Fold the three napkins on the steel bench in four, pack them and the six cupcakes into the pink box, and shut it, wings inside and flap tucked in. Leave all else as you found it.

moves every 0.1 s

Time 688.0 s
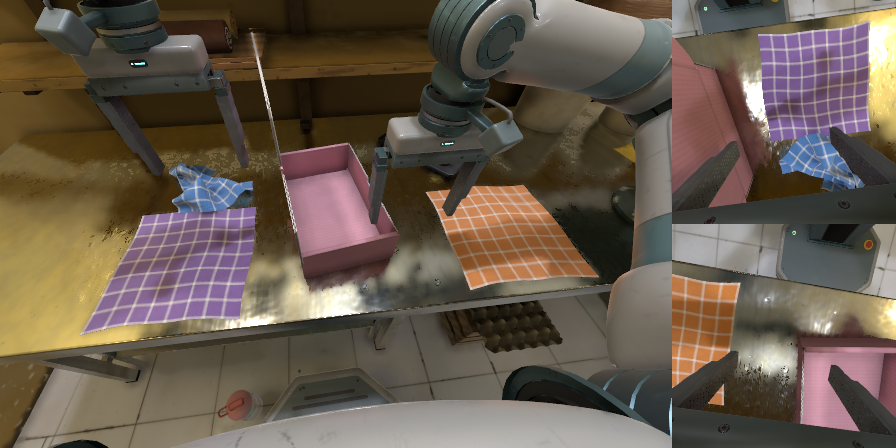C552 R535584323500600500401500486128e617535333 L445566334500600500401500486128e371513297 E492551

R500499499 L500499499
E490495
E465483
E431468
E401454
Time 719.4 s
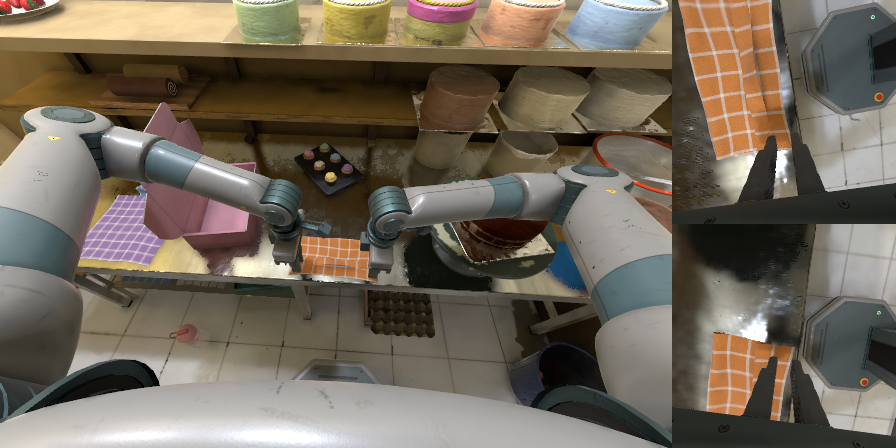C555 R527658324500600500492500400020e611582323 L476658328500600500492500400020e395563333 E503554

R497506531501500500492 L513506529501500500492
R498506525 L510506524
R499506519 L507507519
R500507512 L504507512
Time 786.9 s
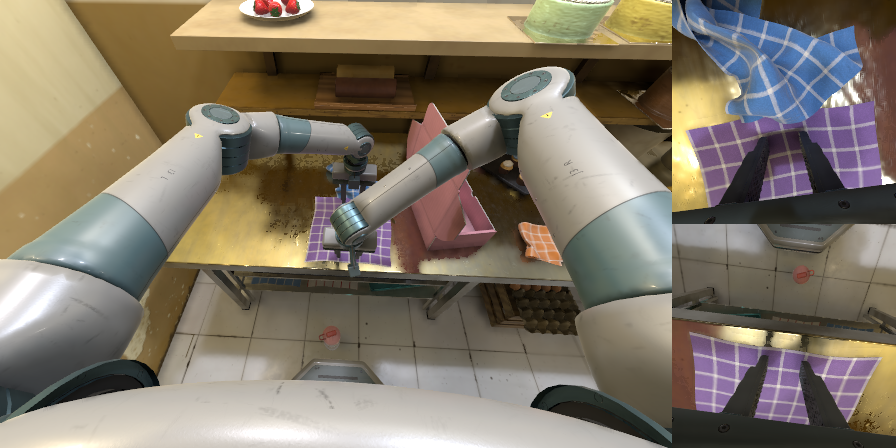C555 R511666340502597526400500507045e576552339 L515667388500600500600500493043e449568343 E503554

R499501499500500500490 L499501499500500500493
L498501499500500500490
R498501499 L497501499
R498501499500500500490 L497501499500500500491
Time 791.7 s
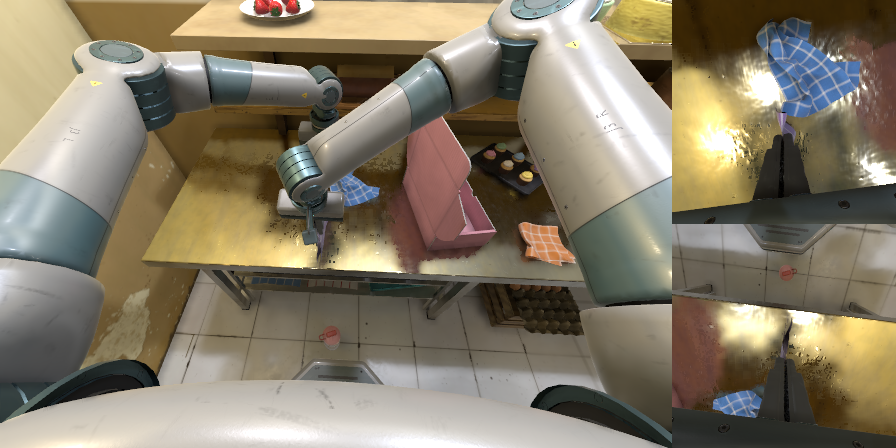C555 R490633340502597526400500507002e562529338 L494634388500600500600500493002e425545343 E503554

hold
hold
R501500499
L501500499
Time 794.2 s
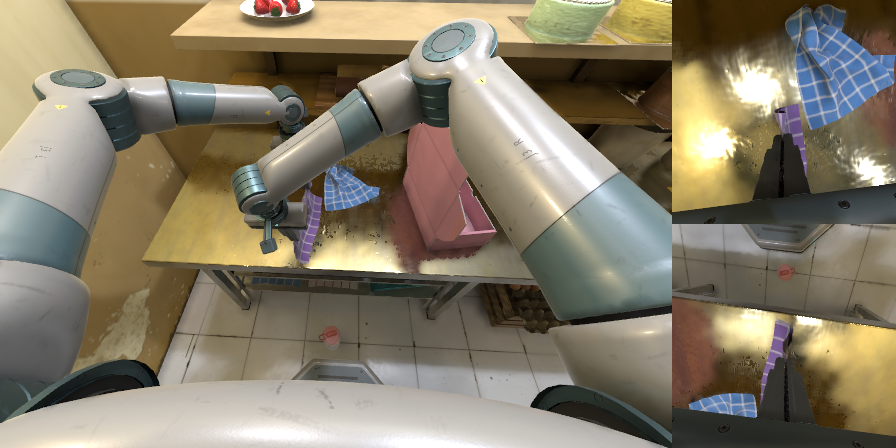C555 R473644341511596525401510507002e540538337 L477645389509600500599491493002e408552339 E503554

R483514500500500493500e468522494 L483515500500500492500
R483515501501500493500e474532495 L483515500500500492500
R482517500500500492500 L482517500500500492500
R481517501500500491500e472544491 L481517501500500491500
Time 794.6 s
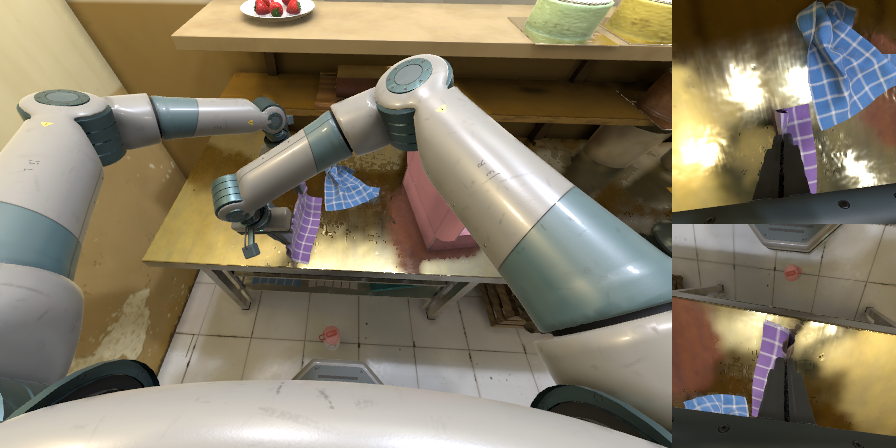C555 R467650341520595525402519507002e530547335 L471651389519598500598481493002e399558335 E503554

R479520501500500490500e468547487 L479519500500500490500
R478521500501499490500e465555483 L477520501500499489500
R478520500501499490500e469566479 L478520500500499489500
R485514499501499492500e480561481 L479519500500500489500
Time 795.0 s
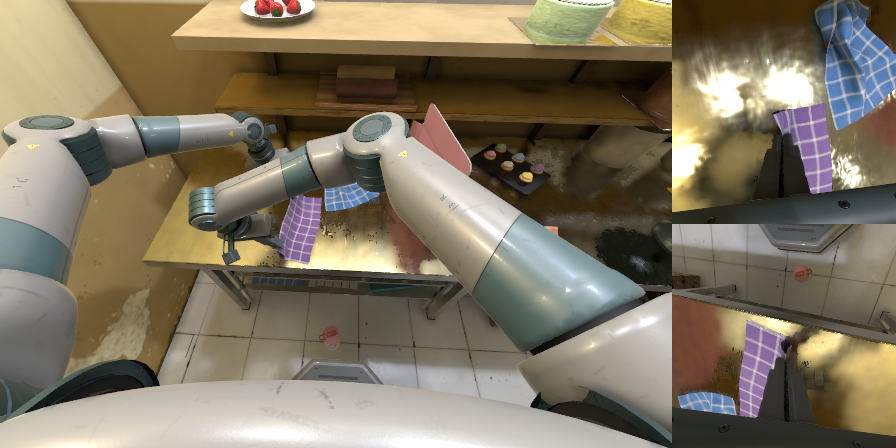C555 R459657342531592525405530506002e520564330 L463658390531595500595469493002e391565330 E503554

R493508499e490545487 L485514500500500492500
R500502500501500498500 L492507500
hold
hold
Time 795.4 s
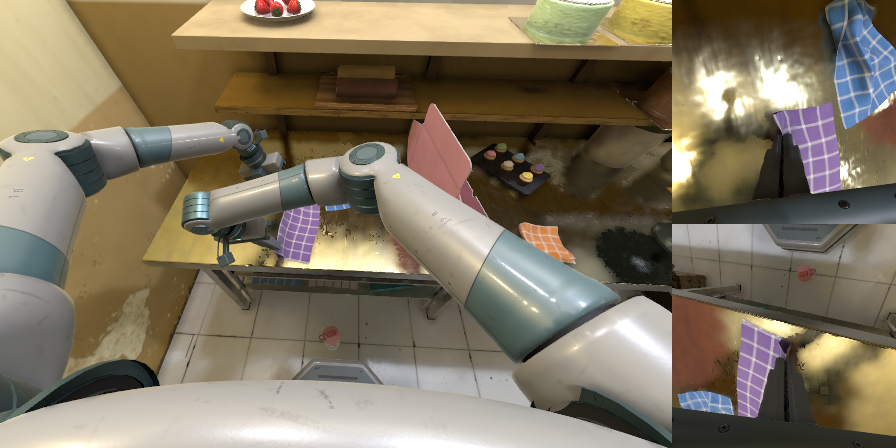C555 R458658342534591525406533507002e518575327 L460661390536593499593464493002e387569327 E503554

hold
hold
R499503499500500503500 L500502499500500504500
R498507499500500506500 L500504499500500507500
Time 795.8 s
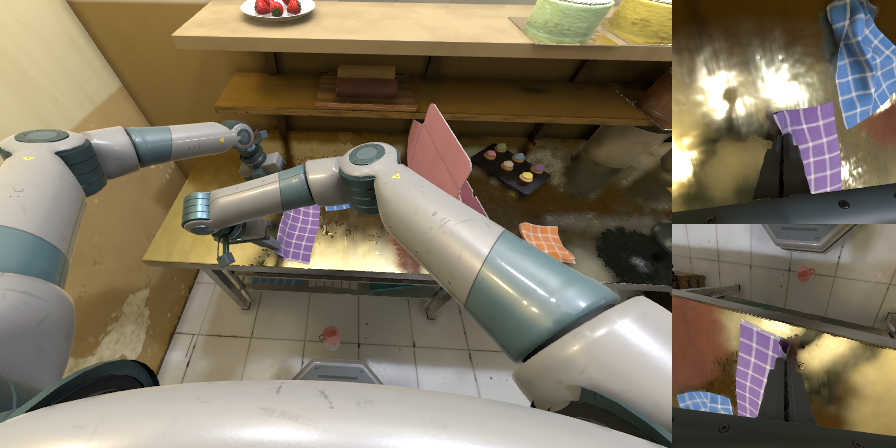C555 R458659342533591525405532507002e518575327 L460661390535594499594466493002e387569327 E503554

R496511499500500510500 L499507499500500511500
R496513499500500512500 L498508499501500514500
R495512499500500513500 L497508499501500515500
R494510500500500512510 L496507499501500514510
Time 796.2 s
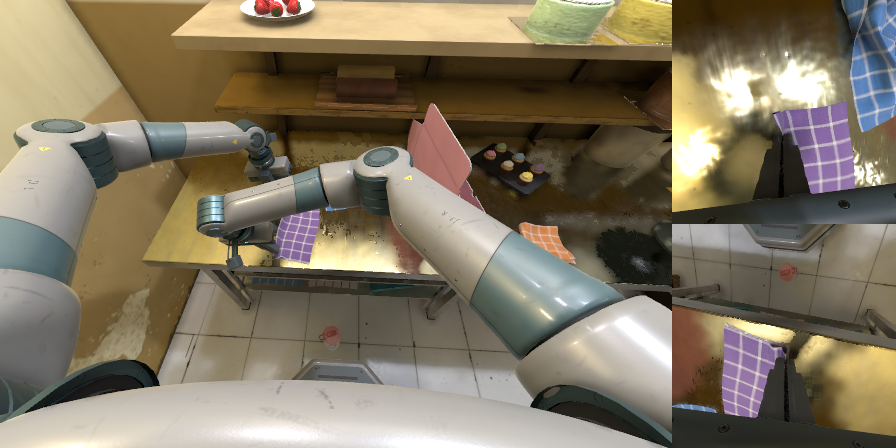C555 R456663342520595525402519507002e524578328 L459664390520598500598480493002e392566330 E503554

R494505499500500511508 L495503499500500512508
R494502499500500510514 L495501499500500510514
R494499499501500508500 L495499499500500509500
R494498499501500507513 L495498499501500508509
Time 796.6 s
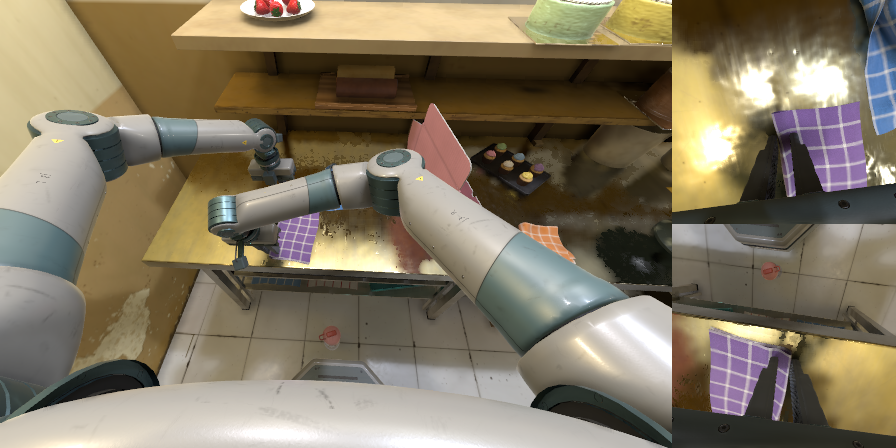C555 R454664342510596525401508507027e530580330 L457665390508600500599492493026e397564333 E503554

R493498499501500507500 L493498499501500507500
R492499499500500506509 L491499499500500506509e506494503
R490500500500500505500 L489499499500500505500
R489500500500500504500 L489499499500500504500
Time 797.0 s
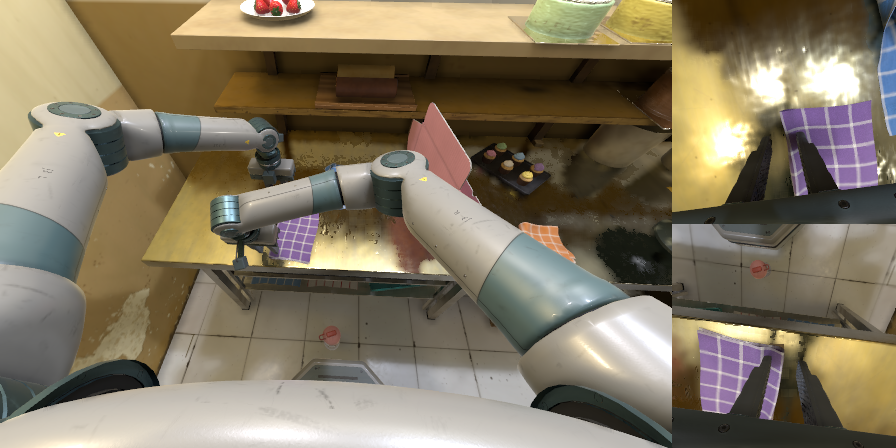C555 R450664342504597526400502507036e531581330 L454665390502600500600498493036e399562334 E503554

R487499500e492500497 L487499500
R486499499e488498496 L486499499
R487499499 L486499499
R489498499 L488498499
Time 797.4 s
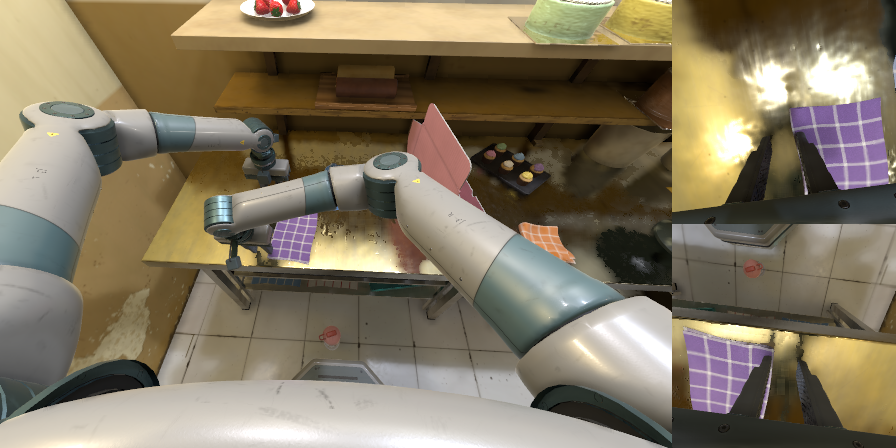C555 R446665342502597525400500507036e528581329 L449665390500600500600500493036e397561334 E503554

R493493499 L493493499
R496487500 L497487499
R498479499 L499479499
R500474499 L500474499
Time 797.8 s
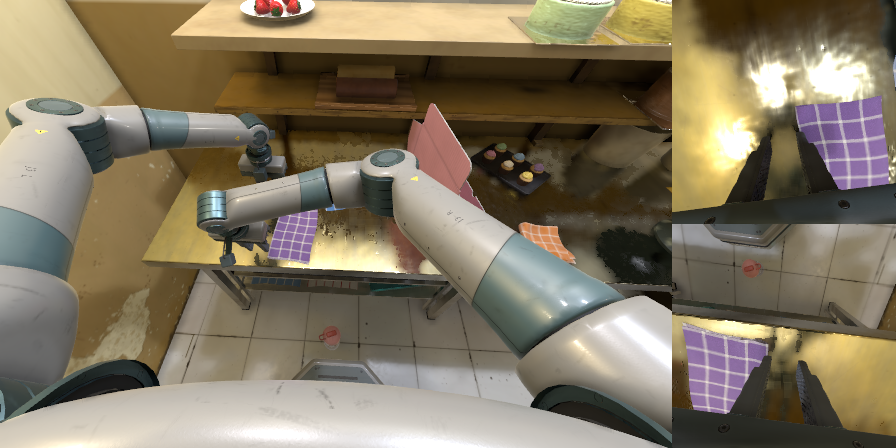C555 R444660342502597526400500507036e526579329 L448661390500600500600500493036e395559333 E503554

R500473499 L500473499
R500477499 L500476499
R501485499 L501485499
L501491499
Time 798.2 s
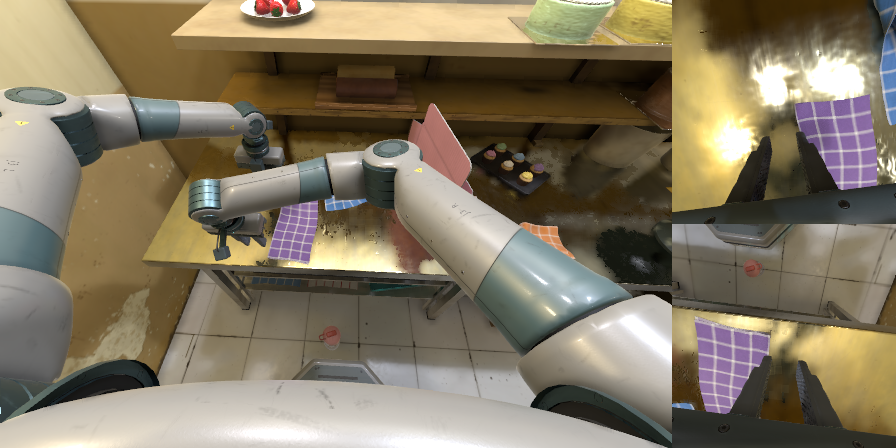C555 R444653342502597526400500507036e527575330 L447654390500600500600500493036e393555332 E503554

hold
hold
hold
Re497497500
Re496485502 L501499499
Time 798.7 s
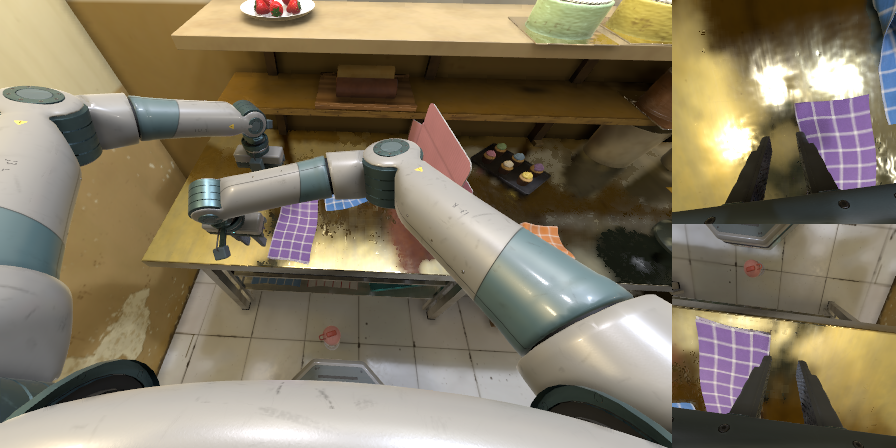C555 R444653342502597526400500507036e527575330 L447654390500600500600500493036e393555332 E503554

Re495472504
Re491464504
Re488463502
Re486461500
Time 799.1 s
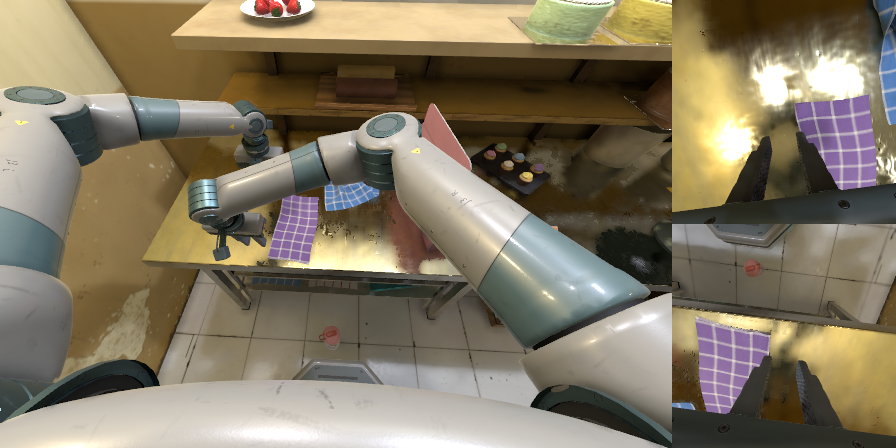C555 R444654342502597526400500507036e524565331 L447654390500600500600500493036e393555332 E503554

R501498499e485461498
Re489470498
hold
R501499499
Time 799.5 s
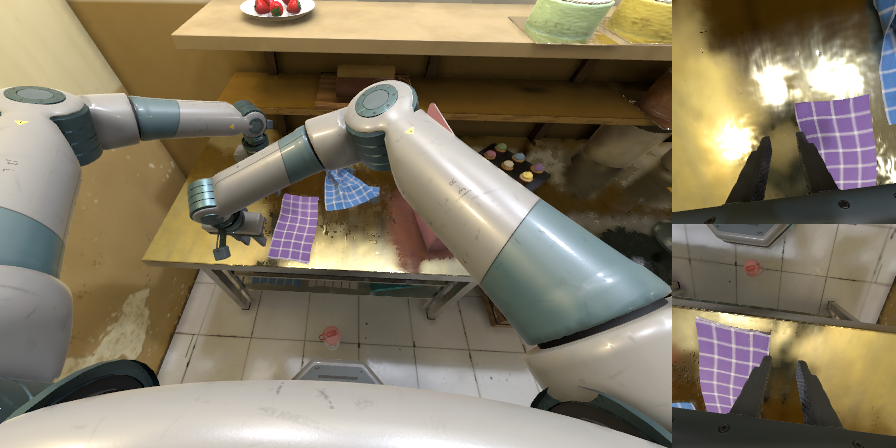C555 R444653342502597526400500507036e520553331 L447654390500600500600500493036e393555332 E503554

hold
hold
hold
R506498499500497500500 L500498497500496500500
R511498501499493500503 L499497495499492499503
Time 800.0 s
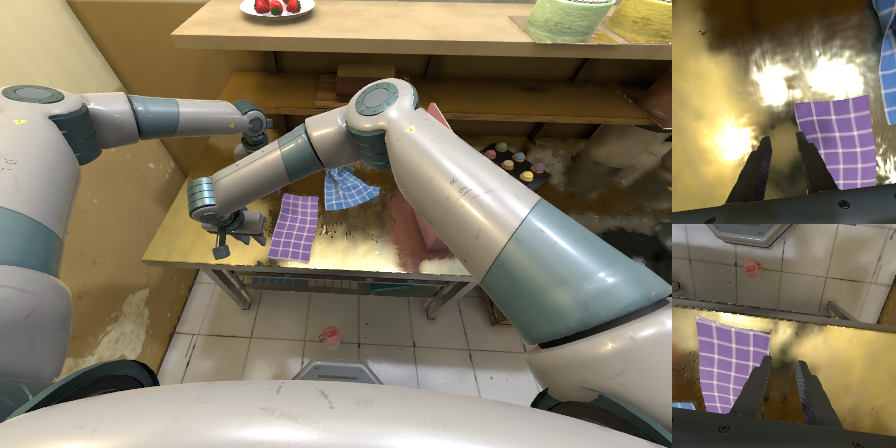C555 R444653342502597526400500506036e521553331 L447653390500600500600500494036e393555332 E503554

R519497502499488500500e524500509 L497496493499488499500
R523496503499485500500 L497496492499485498503
R528496504499482500500 L496495491499483498500
R530496504499480500500 L495496490499480497500
